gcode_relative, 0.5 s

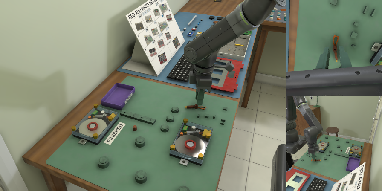R 458 -195 42, 0 0 -100, -39 92 0, 22. Base. Camera 320 574 616, 35 -73 -59, -91 -42 -2

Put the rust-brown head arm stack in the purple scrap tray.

G91 G1 X-0.4 Y1.2 Z-15.8 A0.0 B0.0 C-1.5 S22.2
